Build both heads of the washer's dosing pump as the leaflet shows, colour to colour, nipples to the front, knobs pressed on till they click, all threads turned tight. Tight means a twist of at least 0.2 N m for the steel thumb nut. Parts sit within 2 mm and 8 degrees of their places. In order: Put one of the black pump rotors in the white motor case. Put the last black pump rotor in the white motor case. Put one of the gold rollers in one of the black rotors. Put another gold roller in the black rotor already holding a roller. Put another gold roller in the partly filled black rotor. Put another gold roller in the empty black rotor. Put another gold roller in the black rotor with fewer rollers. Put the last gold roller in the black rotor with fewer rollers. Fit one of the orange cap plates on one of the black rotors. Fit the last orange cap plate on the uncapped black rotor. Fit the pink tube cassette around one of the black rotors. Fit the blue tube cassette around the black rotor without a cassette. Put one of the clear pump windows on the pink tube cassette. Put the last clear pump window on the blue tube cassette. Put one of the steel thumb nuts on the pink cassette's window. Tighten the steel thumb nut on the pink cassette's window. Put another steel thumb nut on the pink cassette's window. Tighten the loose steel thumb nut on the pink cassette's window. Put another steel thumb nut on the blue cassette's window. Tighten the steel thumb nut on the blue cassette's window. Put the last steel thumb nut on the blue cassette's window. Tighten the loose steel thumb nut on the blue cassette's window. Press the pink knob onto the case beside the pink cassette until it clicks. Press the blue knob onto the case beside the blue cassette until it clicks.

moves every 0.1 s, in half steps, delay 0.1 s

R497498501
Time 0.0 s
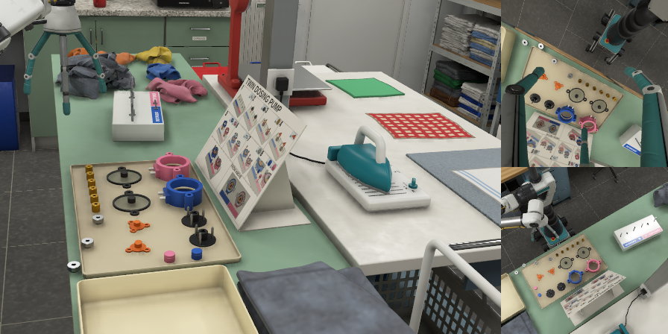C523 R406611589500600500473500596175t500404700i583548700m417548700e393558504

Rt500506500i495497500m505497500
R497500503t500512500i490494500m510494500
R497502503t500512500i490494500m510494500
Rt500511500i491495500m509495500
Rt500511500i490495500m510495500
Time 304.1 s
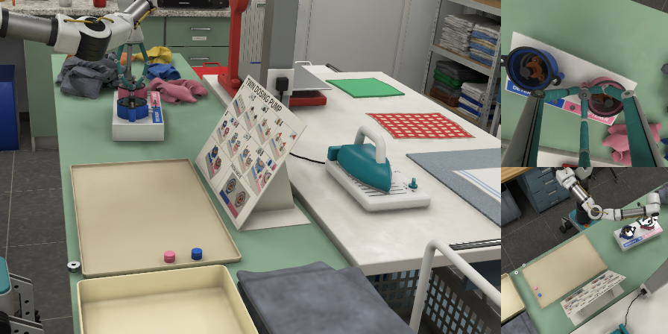C523 R412655762500600500494500600021t500483699i514509699m484509700e399598675

R497496501500408500500t500499500i501501500m499501500
R497496501500380500500t500498500i502501500m499502499
R497498501500370500500t500498500i503501500m498502500
R497498501501368498500t500496500i504502500m497502500
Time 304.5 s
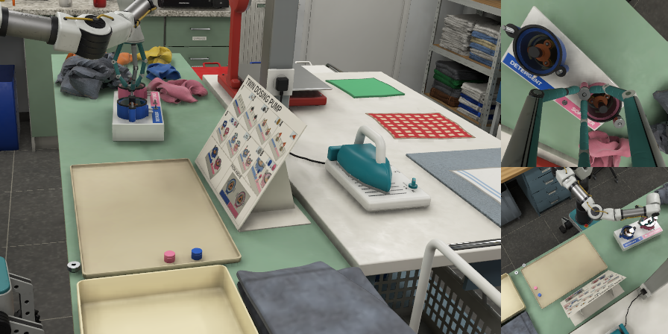C523 R412655762499600500445500583026t500481700i516510700m482510700e399595675

R497498501501368498500m498501500
R497498501500366500500
R497498501500366500500e502492501
R497498501500366500500
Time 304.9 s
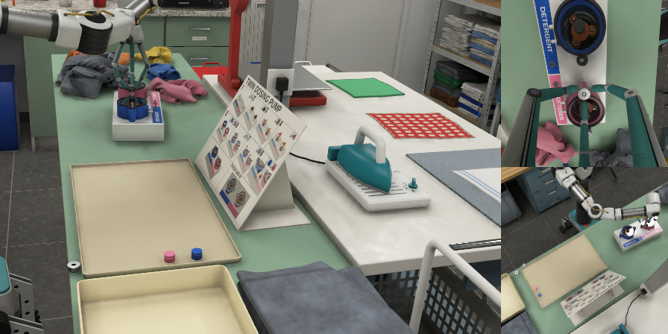C523 R412655762500600500402500520033t500477700i520512700m480511700e400593675

R497498501500368500500
R497498501500368500500
R497498501500368500500
R497498501501368498500
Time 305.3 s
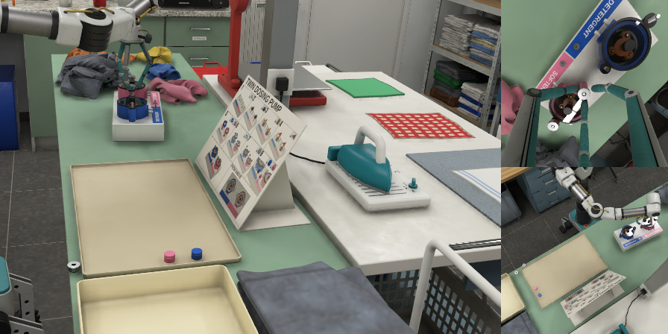C523 R412655762500600500416499446033t500477700i520512700m480511700e400591675

R497496501501368498500
R497496501500366500500
R497498501500366500500
R497498501500366500500
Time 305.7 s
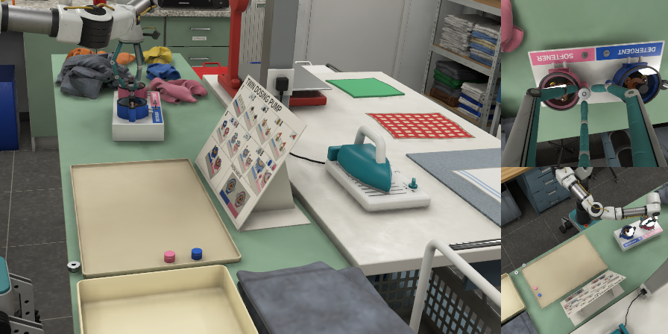C523 R412655762500600500478500402033t500477700i520512700m480511700e401589674

R497498501500368500500
R496498500500368500500
R496498500500368500500e500500500
R497498501500368500500
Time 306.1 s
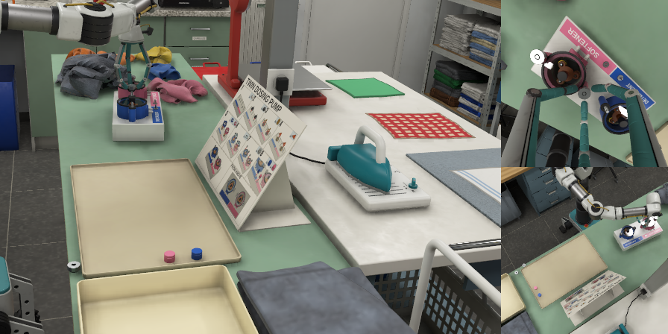C523 R412655762500600500553500415033t500477700i520512700m480511700e401587674

R497498501500366500500
R497498501500366500500
R497498501500366500500
R497498501500368500500
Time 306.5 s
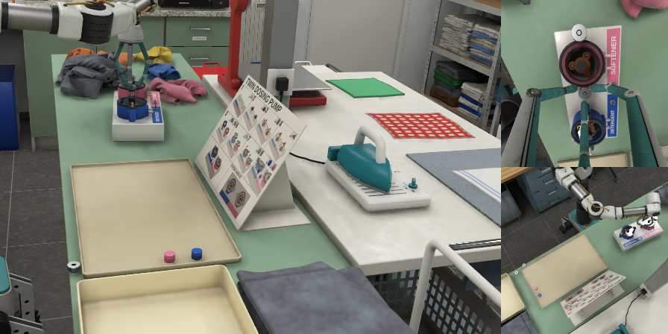C523 R412655762500600500597500477033t500477700i520512700m480511700e401586674

R497498501500368500500
R497498501500368500500
R497498501500374500500
R497496501500410500500
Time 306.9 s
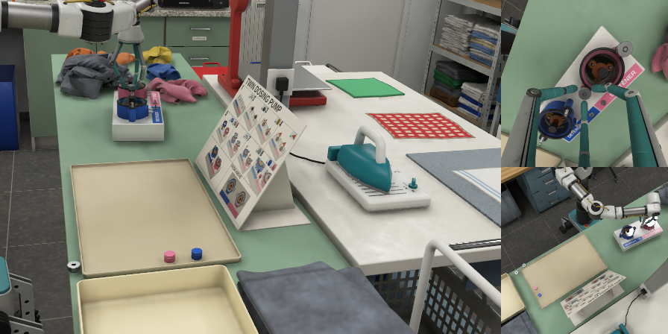C523 R412655762500600500586500552033t500477700i520512700m480511700e402585673

R497498501500452500500
hold
hold
hold
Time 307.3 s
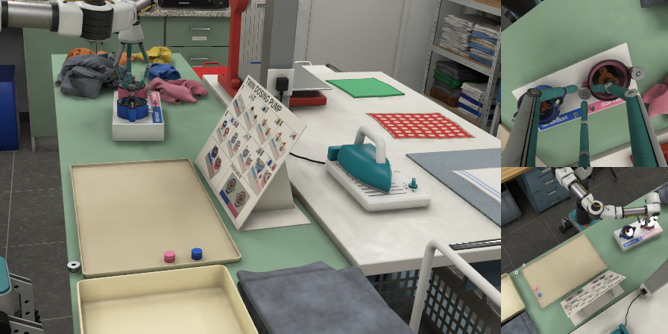C523 R412655762500600500566500575033t500477700i520512700m480511700e402585673

hold
hold
hold
R496500502
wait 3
Rt500503500i498498500m503499500
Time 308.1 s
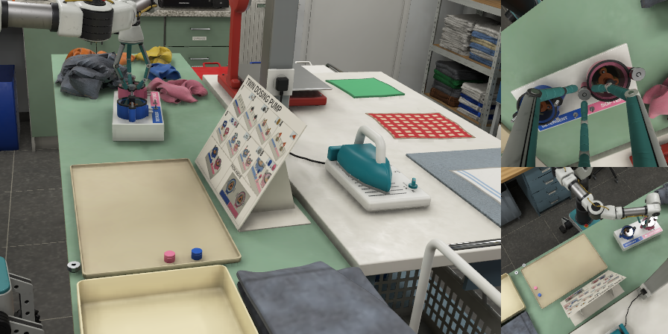C523 R412655762500600500566500575033t500477700i520512700m480511700e402585674

Rt500505500i496497500m505498500
Rt500505500i496497500m505497500
Rt500505500i495498500m505497500
Rt500501500i495498500m501499500
Rt500503499i496498499m505497498
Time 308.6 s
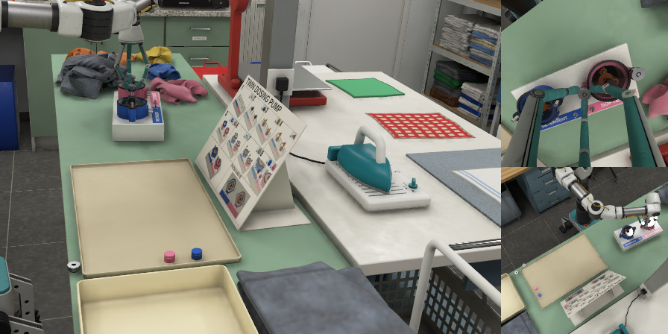C523 R412655762500600500566500575021t500483700i515508700m485509700e402585674

Rt500509497i490494496m512493496
Rt500512496i486492494m515491494
R496498500500506500500
R496496500500542500500
R497496501500584500500
R497496501500616500500t500510497i487494495
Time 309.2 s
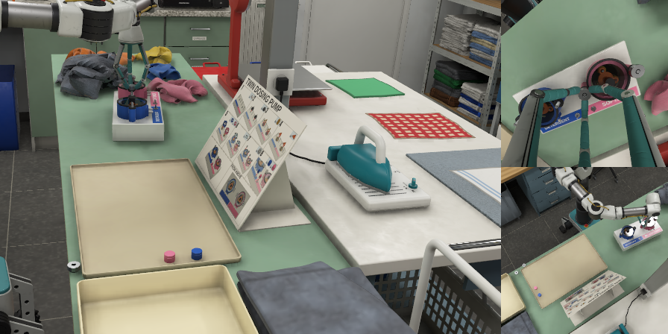C523 R412655762500600500580500560020t500484699i515507699m486509700e402585673

R497498501500630500500e498514503
R496496500500632500500
R496496500500632500500i485495495m513490495
R497496501500632500500
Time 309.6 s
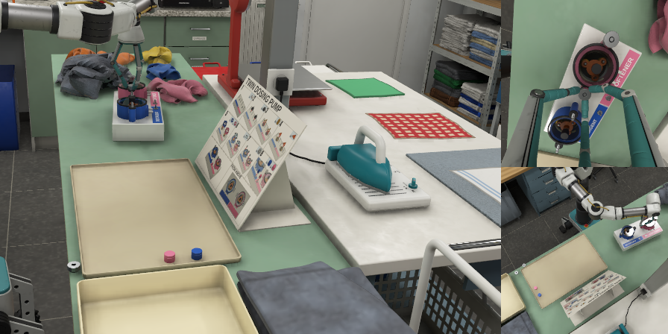C523 R412655762500600500599500489020t500484699i516507699m486509699e401587674

R497498501500632500500i484494494m513489494
R497498498500634500500t500512496i482493493m515488493
R497496498500632500500t500510497i485495495m512490495
R496496500498632499500t500511497i484495495m513489495
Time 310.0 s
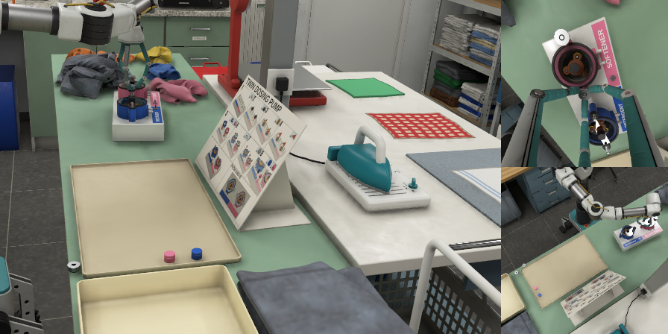C523 R412655763500600500563500422020t500484699i515507699m486509699e401588674

R496496500498632499500t500512496i482494494m515488494
R496496500500634500500t500514495i480493493m517487493
R496496500500634500500t500515495i479492492m518487492e496516502
R496496500500632500500
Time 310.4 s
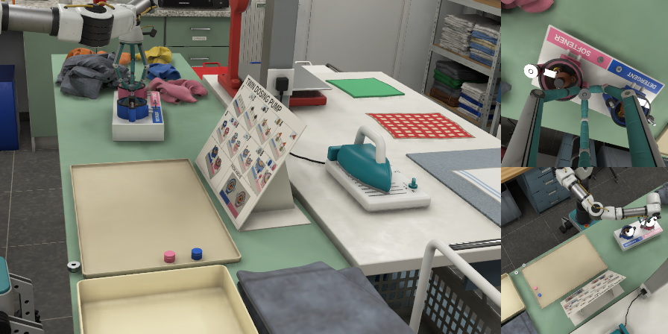C523 R412656763500600500490500400020t500484699i515507699m486509699e401589674

R496496500500632500500i479493492
R494496499500632500500
R494496499500632500500
R496496500500632500500
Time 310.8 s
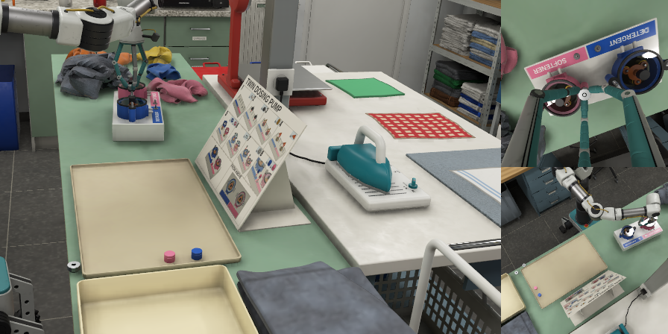C523 R412656762500600500424500436020t500484699i514507699m485508699e401591674

R495496501500632500500
R495496501500632500500
R495496501499632502500
R495496501499632502500
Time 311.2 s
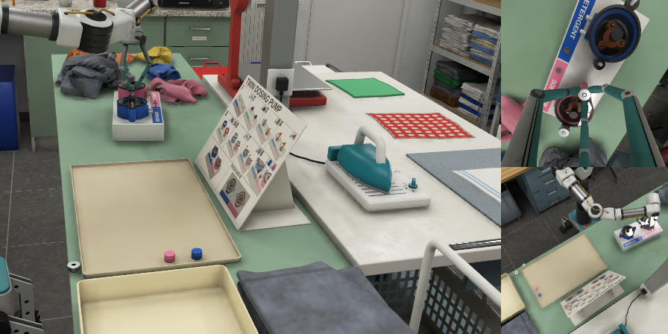C523 R412656762500600500400500507020t500484699i515507699m486509699e400593674

R495496501500634500500e494518506
R495496501498634499500
R496496500500634500500i477497492m516483492
R495496501500632500500i476500493m514481492
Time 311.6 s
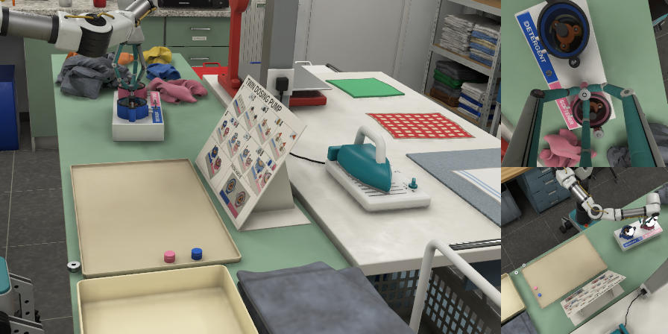C523 R412656762500600500434500575020t500484699i516503699m489513699e399596675

R495496501500626500500i475502492m512478492
R495496501500590500500i477500493m511476492
R502496501500550500500i481500494m510474492
Ri482503495m509473492
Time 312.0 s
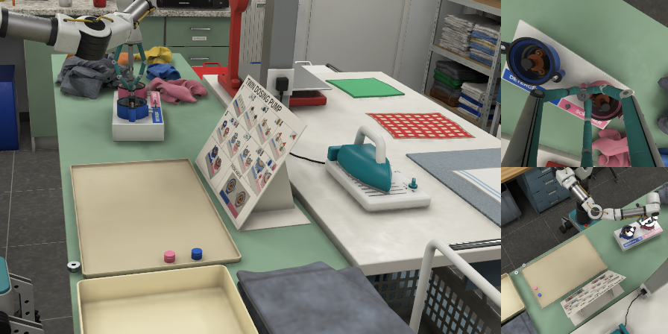C523 R411656762500600500485500599018t500484699i512503698m491515699e399598675

hold
Ri482505495
hold
R503496499501498498500t500508498i492501498m507490497
R503496499501490498500t500499500i500499500m500500501
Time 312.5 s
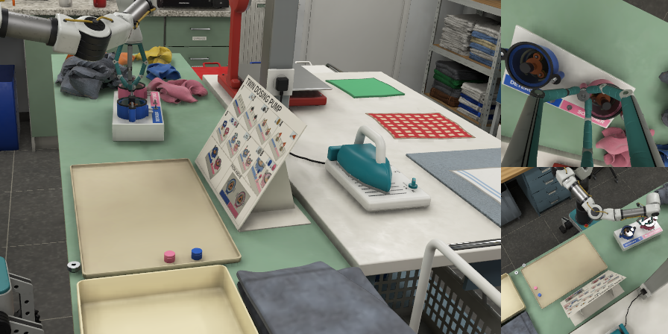C523 R411656762499600500486500599019t500484699i513504698m491516699e399598675

R502496501501466498500i500501500m499500500
R500498500500434500500t500498500i500501500m497499500
R500498500498406499500t500498500i500502500m497500500
R500498500498392499500t500498500i501502500m497501500
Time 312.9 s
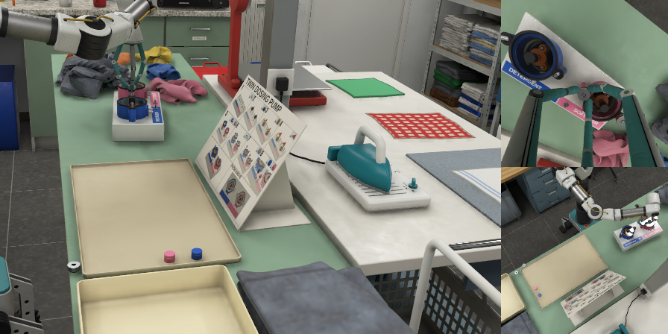C523 R412656762500600500457500590024t500481699i515505699m489517699e399596675

R500498500500406500500t500496500i504504500m494499500
R497498501500442500500i505505500m493497500
Ri504505500m494496500
Ri501502500m497497500
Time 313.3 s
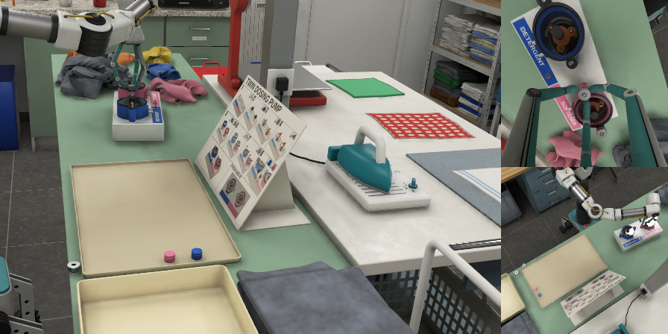C523 R412655762500600500424500565033t500477699i520511699m482514699e400595675

hold
Rm499499500
Rt500502500i499499500m502498500
Rt500505500i497498500m504497500
Ri497498500m504497500
Rt500505500i496498500m504497500
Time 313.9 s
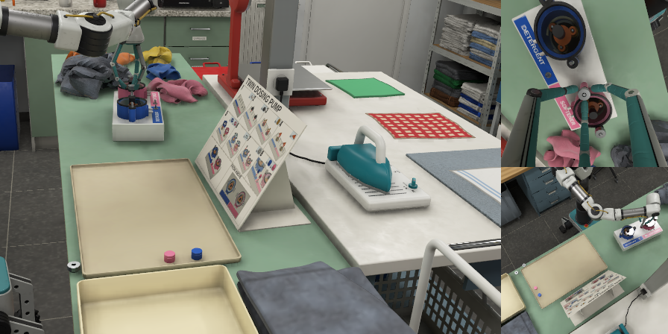C523 R412655762500600500424500565027t500481699i518510699m483510700e400595675

Rt500505500i497498501m500499500
Rt500499500i497498501
Rt500499500i500501500
Rt500511496i489494495m514492495
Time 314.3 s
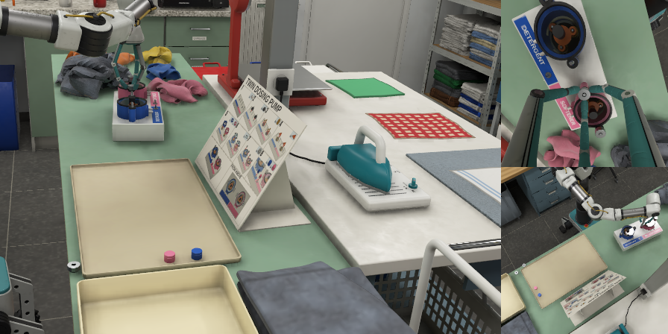C523 R412655762500600500424500565022t500483699i514508699m484509699e400595675

Rt500520494i479488491m523487491
Rt500520493i477487490m524486490
R496496500500502500500i477486490m524485490
R496496500500512500500t500519493i478486490
R497496501500526500500
R497496501500536500500m523484489
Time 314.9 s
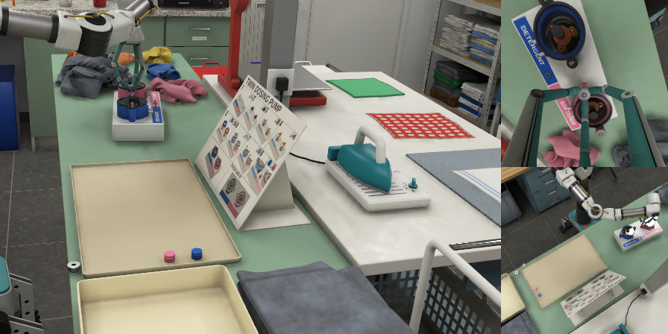C523 R412656762500600500426500567020t500484699i513508699m486510699e400595675

R496496500500542500500t500522492i475485489m525481488
R496496500500542500500t500524491i470484487m527478486
R496496500500542500500t500526490i467485485m528476485
R494496499500542500500m526474485
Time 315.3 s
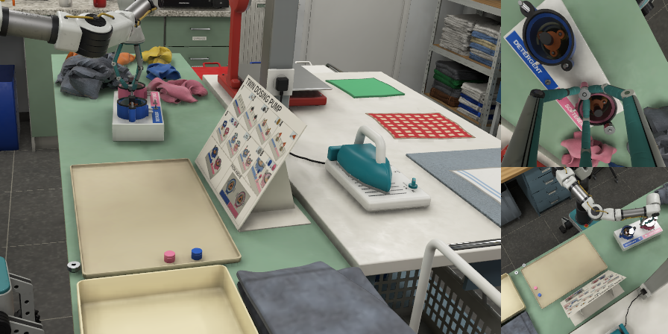C523 R412656762500600500444500583019t500484699i516506699m489512699e399596675

R494496499500542500500i465487484m524473485
R494496499500542500500i465489485m522471486
R494496499500542500500i464491485m520470486e495512504
R493496500498544499500i463491484m520468485
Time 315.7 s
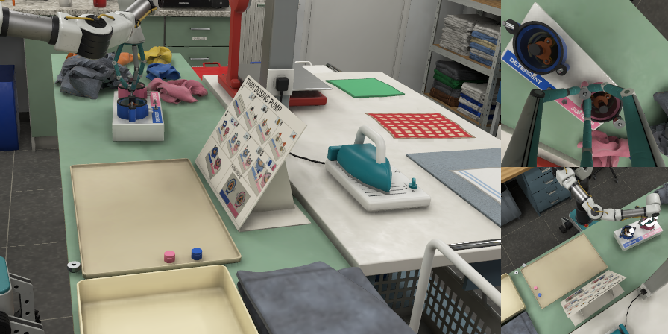C523 R412656762500600500465499594019t500484699i515504699m491514699e399597675

R499496502498542499500i467494486m522466484
R502496501500530500500i468496487m521464484
Rt501526490i468498487m520462484
Rt501526490i467500487m519461483
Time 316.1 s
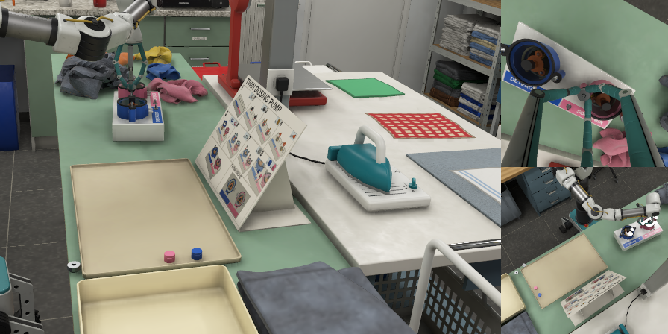C523 R411656762500600500485500599018t500485699i513501698m491515699e399598675

Rt501526490i467501488m518459483
hold
Rt501526490i467503488
Rt500513496i486498495m512480493
Rt500499500i500499500m501500500
Ri501501500m499500500
R500496500t500499500i500502500m498500500
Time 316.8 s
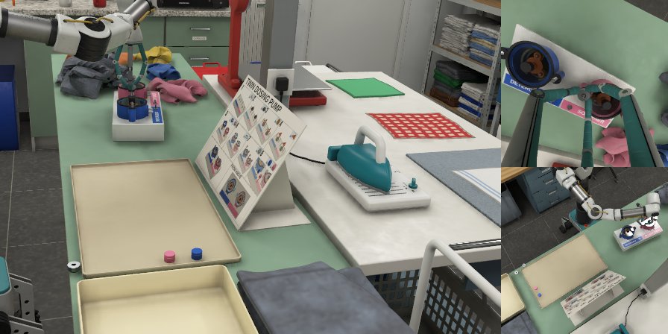C523 R412655762499600500486500599021t500483699i515500699m491517699e399598675

Rt500498500i499502499m497499500
Rt500497500i500502499m497500500
Rt500495500i504507500m493499500
Ri504509501m493497500
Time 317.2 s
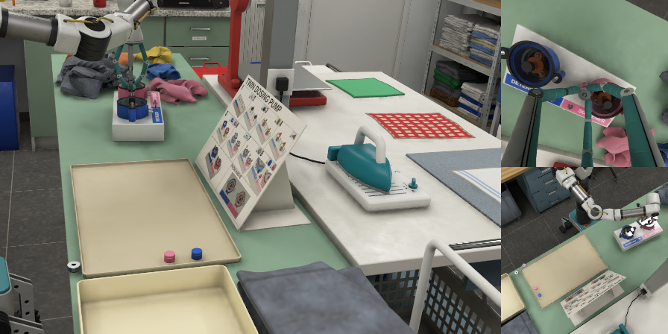C523 R412655762500600500486500599026t500480699i517503698m487517699e399598675

Ri503508501m495496500
Ri501503500m498497500
R496490500i500501500m499498500
R497474498500496500500m499499500
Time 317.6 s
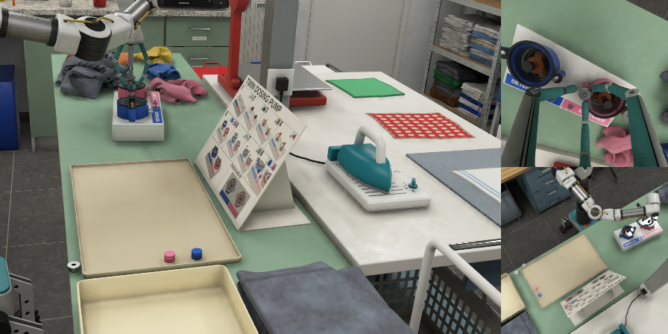C523 R412655762500600500486500599033t500477699i520512699m481513699e399598675

R496462479500486500500
R496460451498472499500
R497468417498462499500
R498478390500456500500e537488390
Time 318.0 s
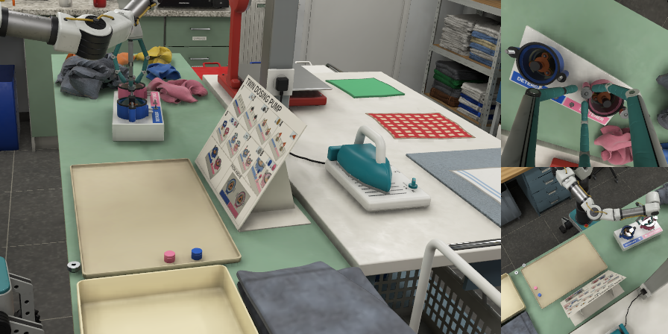C523 R412650758500600500477500597034t500477699i520512699m480512699e402596669

R497486371500454500500e539476365
R497492364500452500500e535468358
R493496361499452502500
R495500363498454503500
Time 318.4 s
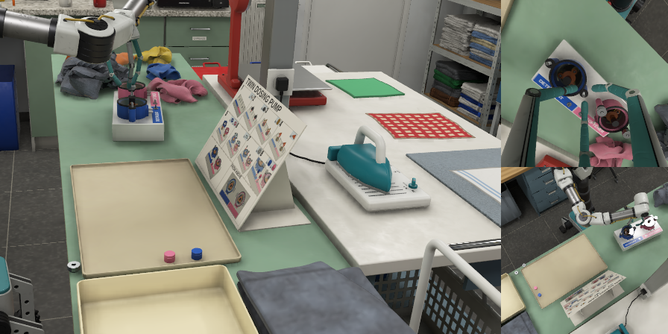C523 R412648736501600501452500587034t500477699i520512699m480512699e408592645

R495500363498454503500
R497502364497454501500
R496502365497452501500
R494506364497454501500
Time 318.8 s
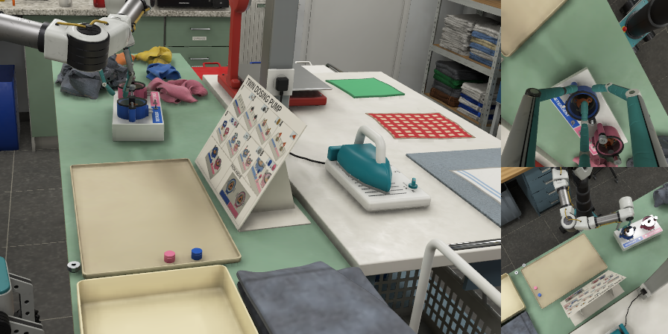C523 R412648713500600501430500571034t500477699i520512699m480512699e407592622

R496506365499454502500
R495506363499454502500
R497506364500454500500
R497508364498454499500
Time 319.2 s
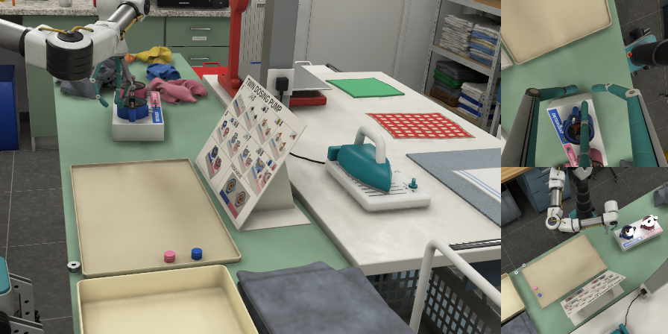C523 R411650689500600501413499549034t500477699i520512699m480512699e400591599

R496508365498454499500
R494510364497452501500
R496508365497452501500
R496510365499452502500
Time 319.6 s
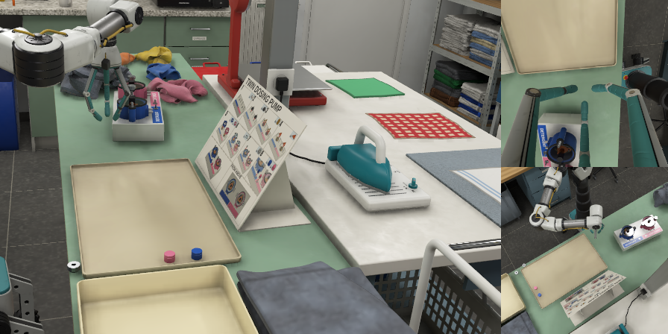C523 R411652666500600500403500524034t500477699i520512699m480512699e388588578

R496510365500454500500
R497512364500454500500
R497512364500454500500
R496512365498454499500
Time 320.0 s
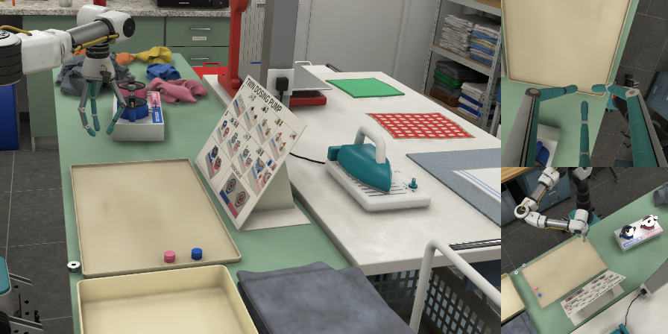C523 R411654642500600501400500496034t500477699i520512699m480512699e371582560

R496514365498454499500
R496514365498452499500
R497514364500452500500
R496514365500452500500
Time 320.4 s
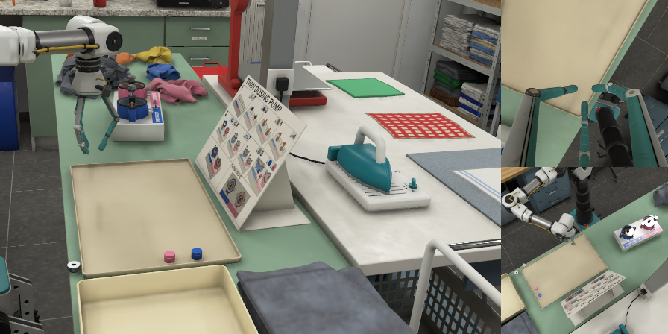C523 R411657619500600500405500469034t500477699i520512699m480512699e353572549

R496516365500454500500
R496518365500454500500e417460475
R497520364500454500500e428470481
R496520365500452500500
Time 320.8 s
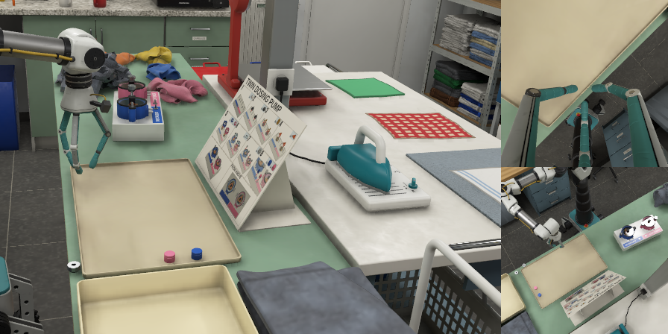C523 R410660596499600500417500445034t500477699i520512699m480512699e339565544

R496522365498452499500
R496524368499452497500
R497526366499452497500
R495530367498452499500
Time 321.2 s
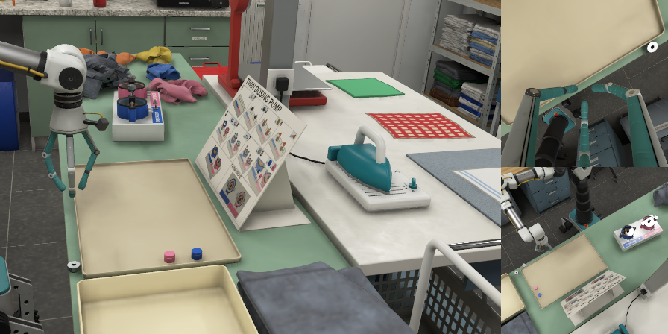C523 R410664573500600500435500424034t500477699i520512699m480512699e330561543

R494534371498454499500e481508496
R496538380498454499500
R498540401500454500500
R498538429500452500500
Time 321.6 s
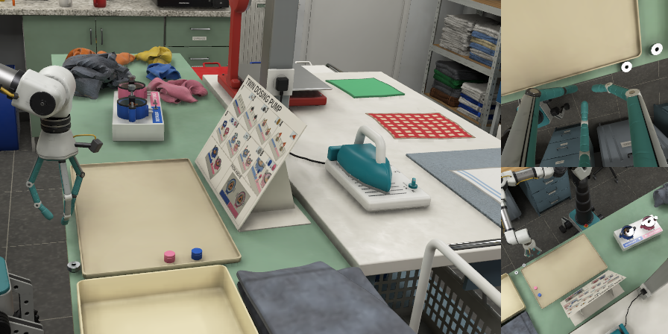C523 R410671551500600500458500409034t500477699i520512699m480512699e328562542

R497532461498460499500
hold
R498504496498490499500
R499498502
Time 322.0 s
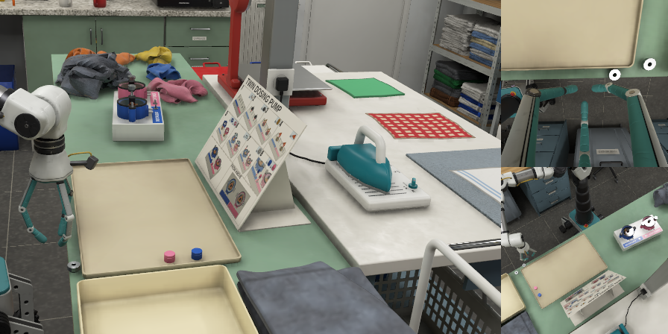C523 R410676543500600500477500403034t500477699i520512699m480512699e328563542

hold
hold
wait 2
R500496504
hold
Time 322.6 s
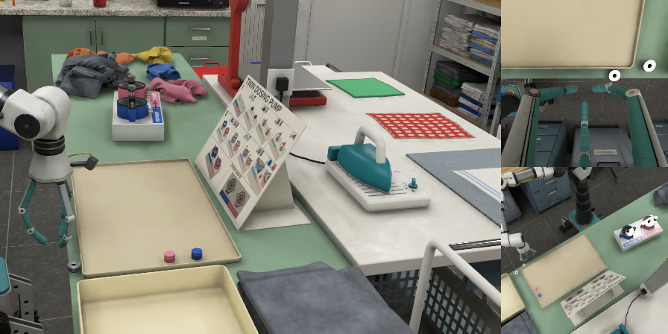C523 R410676543500600500478500402034t500477699i520512699m480512699e329563542

R500496504
hold
hold
B501497500
B503486501
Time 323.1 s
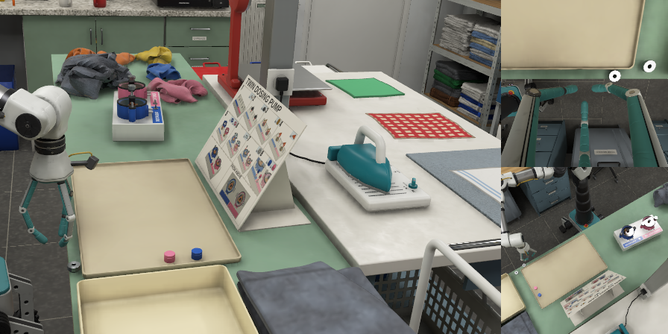C523 R410676544500600500478500402034t500477699i520512699m480512699e329563542

B506473502
B508462503
B509460503
B508466503
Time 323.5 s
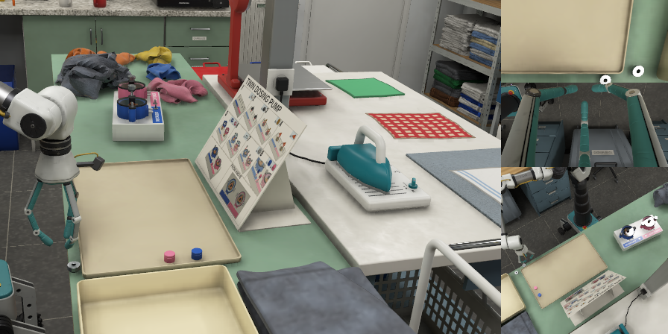C523 R418675536500600500478499402034t500477699i520512699m480512699e339564532

B505480502
hold
hold
hold
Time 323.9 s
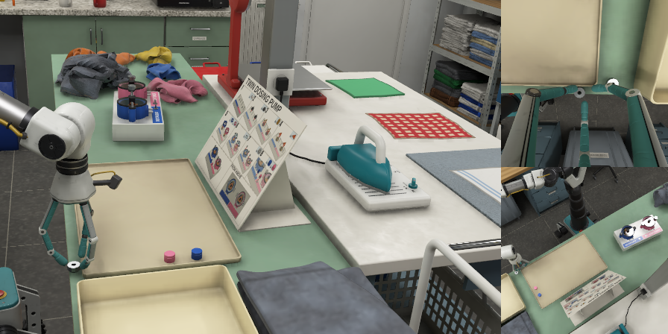C523 R424677528499600500479500402034t500477699i520512699m480512699e341563528

hold
hold
hold
hold
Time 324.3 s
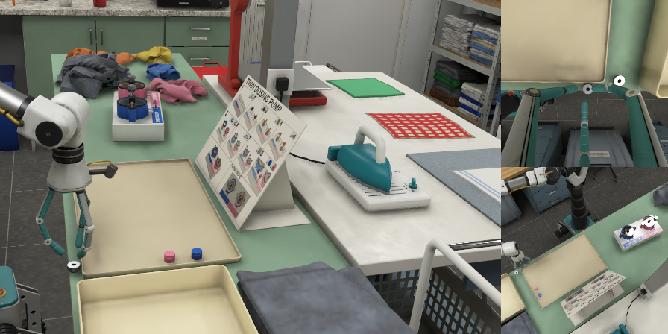C523 R423675531500600499479499402034t500477699i520512699m480512699e342563528

hold
hold
hold
hold
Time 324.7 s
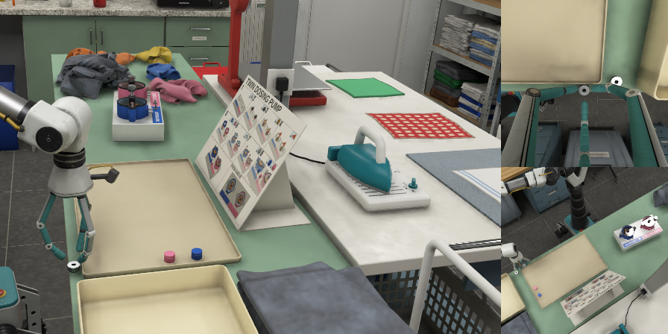C523 R423676530500600500479500402034t500477699i520512699m480512699e342563528

hold
R495506501
R491516499
R487524499
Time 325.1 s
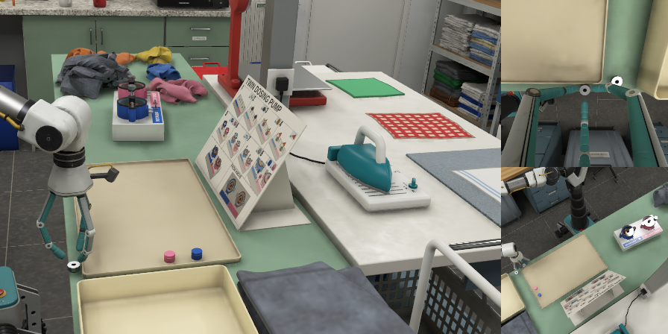C523 R423676530500600500479500402034t500477699i520512699m480512699e342563528

R487524499
R490524501
R495522501
R499516502
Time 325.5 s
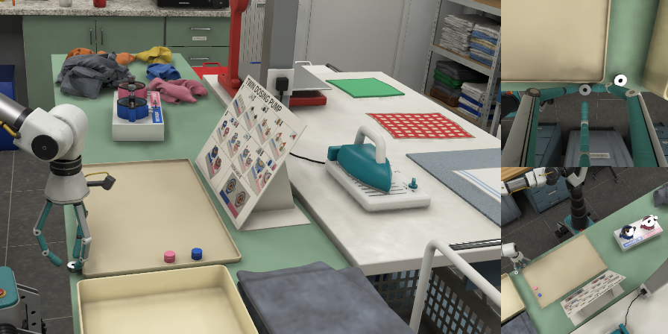C523 R421681530500600500479500402034t500477699i520512699m480512699e343564528

hold
hold
hold
hold
hold
